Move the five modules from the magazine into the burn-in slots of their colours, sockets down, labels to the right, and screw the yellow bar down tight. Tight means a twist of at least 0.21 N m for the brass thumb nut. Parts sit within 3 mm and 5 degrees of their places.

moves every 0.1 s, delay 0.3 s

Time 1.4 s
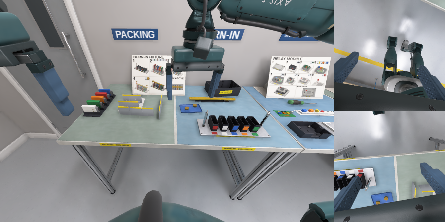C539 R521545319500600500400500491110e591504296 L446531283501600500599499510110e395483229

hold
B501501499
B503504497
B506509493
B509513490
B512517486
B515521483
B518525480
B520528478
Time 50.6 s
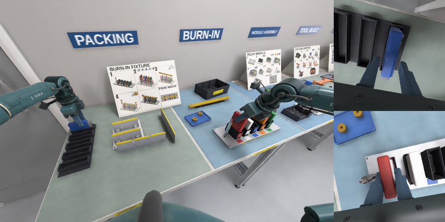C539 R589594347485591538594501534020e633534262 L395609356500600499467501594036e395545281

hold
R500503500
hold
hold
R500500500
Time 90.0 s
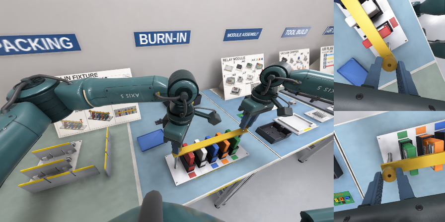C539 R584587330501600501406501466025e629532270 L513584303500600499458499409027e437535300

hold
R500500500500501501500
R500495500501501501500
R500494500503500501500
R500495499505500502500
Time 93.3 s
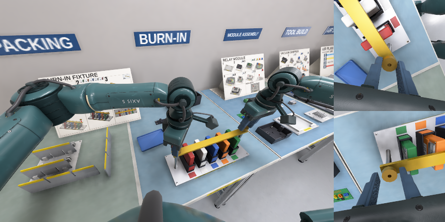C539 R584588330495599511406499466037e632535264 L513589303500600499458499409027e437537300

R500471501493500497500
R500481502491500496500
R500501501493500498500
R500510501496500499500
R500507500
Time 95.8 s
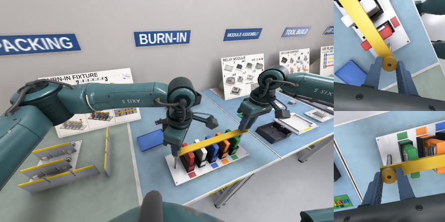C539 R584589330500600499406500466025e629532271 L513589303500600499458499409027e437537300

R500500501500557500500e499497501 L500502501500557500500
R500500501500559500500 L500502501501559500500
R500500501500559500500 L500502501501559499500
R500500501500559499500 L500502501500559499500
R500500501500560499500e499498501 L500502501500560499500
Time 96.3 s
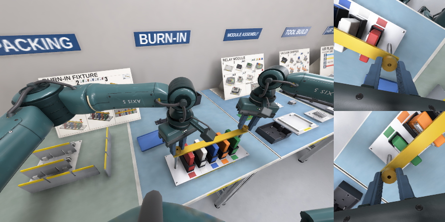C539 R584589330500600499405500532025e628532271 L513589303500600499411499454027e437538300

R500500501500560499500 L500502501501560499500
R500500501500559499500 L500502501501559499500
R500500501500559499500 L500502501500559500500
R500500501500559499500e499497501 L499502501500559500500
R500500501500559499500 L499502501500559499500
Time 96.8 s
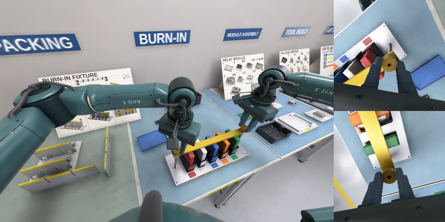C539 R584589330500600499486501599025e629532271 L513589303500600500418500558027e437539300

R500500501500559499500 L499502501501560499500
R500500502500559499500 L499502501501560500500
R500500502500559499500e499497501 L499502501500559500500
R500500502500560499500 L499502501500559500500
R500500502500559499500 L499502501501559500500
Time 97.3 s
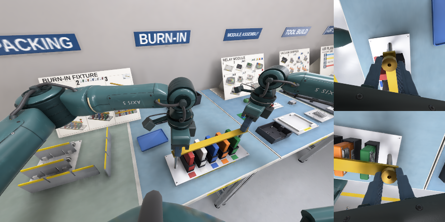C539 R584589330500600499575501567025e629531271 L513589303500600500502500600027e437539300

R500500502500559499500 L499502501501560500500
R500500502500560498500e500497500 L499502502500560500500
R501500502500560498500 L499502502500559500500
R501500502500559498500 L500502502501559499500
R501500502500559499500e499498501 L500502502501559499500
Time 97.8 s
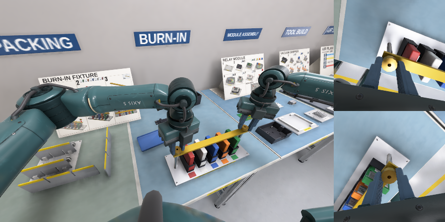C539 R584589330499600498589500455025e628531271 L513589303500600500594500535027e437540300

R501500502500560499500 L500502502500560499500
R501500501500560499500 L500502502500560500500
R501500501500560499500e499498501 L500502502501560500500
R501500501500555499500 L500502501501556499500
R501500501500535499500 L500502501501535499500
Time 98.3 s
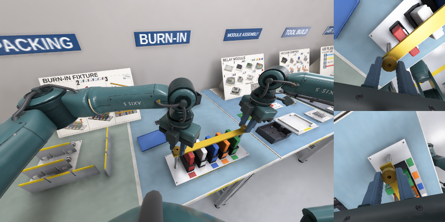C539 R584589330499600499500499400025e629530270 L513589303500600499575499433027e438540300

R501500501499513499500 L500502501500513500500
hold
R501500501500500499500
hold
hold
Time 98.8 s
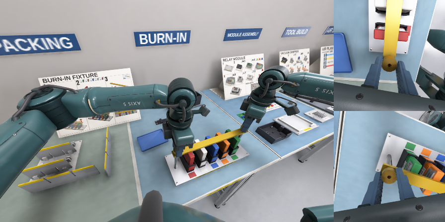C539 R584589330499600499440499420025e628530270 L513589303500600499520499402027e437541300

L500500500
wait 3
R501500501500500500514 L500500500500500500514
R501500501500500500510 L500500500500500500508
hold
R500501499500499499500
R500500499500498499500 L500500501500499500500
R500500500500482500500 L500501501500482500500
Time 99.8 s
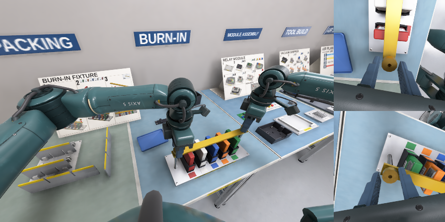C539 R584589330499600499439499420035e628530270 L513589303500600499520499402035e437541300

R500500500500462500500 L500502501500459501500
R500501500500450500500 L500502500500447501500
R500500500500447501500 L500500500500444500500
R500500500499447501500e500499500 L500500500500443500500
R500500500500448500500 L500500500499444500500
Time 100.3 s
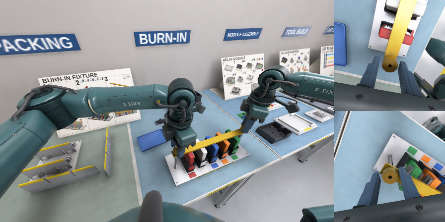C539 R584589330500600499455499410035e628530270 L513589303500600499538499408035e437541300

R500500501500448500500 L500500500499444500500
R500500500500447500500 L500500500500443500500
R500500500500447500500e499499501 L500500500500443501500
R500500500500447500500 L500500500500443501500
R500500500500447501500 L500500500500443500500
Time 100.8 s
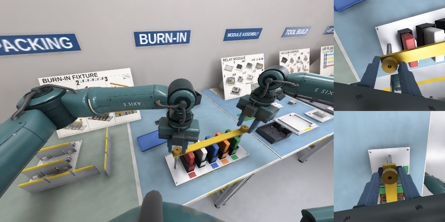C539 R584590330500600499557499418035e628531270 L513590303500600499600500497035e437540300

R500500500500447501500 L500501500500444500500
R500500500500447500500 L500501500499444500500
R500500500500447500500e500499500 L501500500499443500500
R500500500500447500500 L500500500500443500500e500503501
R500500500500447501500 L500500500500443501500
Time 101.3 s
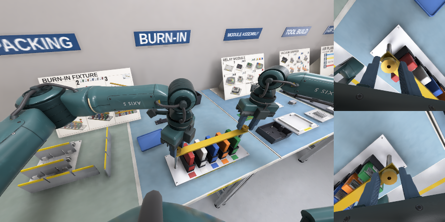C539 R584589330500600499600500502035e629532270 L513589303499600500553500585035e437540300

R500500500499447500500 L500500500500443500500
R500500500499447500500 L500500500500443500500
R500500500500447501500e500497499 L500500500500443500500
R500500500500448501500 L500500500499443501500
R500499500500447500500 L500500500499443501500
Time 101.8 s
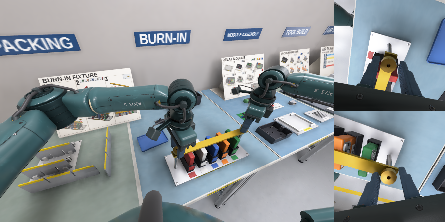C539 R584590330500600499562501578035e629532271 L513590303500600499462500592035e437540300

R500500500500446500500 L500501500500443501500
R500501500500447501500 L500501500500443500500
R500500500500447501500 L500500500500443500500
R500500500500447500500 L500500500500443501500
R500500500500447500500e499498501 L500500500499443501500
